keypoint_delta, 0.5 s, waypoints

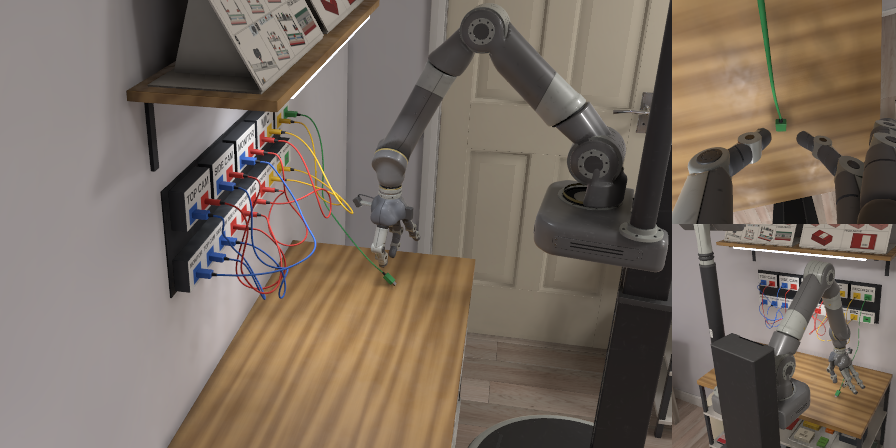R 147 987 1914, 1 100 3, 49 -3 87, 33, tips 0 -29 176, 30 119 162, 0 27 178, -30 119 162. Base. Camera 1852, 0 42 91, 100 -1 0

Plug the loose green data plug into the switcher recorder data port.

R502555496492499496491501507t500500500i500506494m500500500r500506494 B500500500
